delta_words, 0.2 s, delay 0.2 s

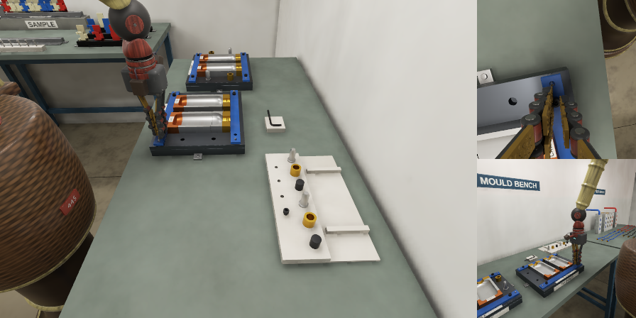R -230 412 588, -1 100 0, -99 -1 14, 8. Camera 481, 0 67 74, 100 1 0

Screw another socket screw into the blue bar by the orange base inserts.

R right 1 cw 38 close 8
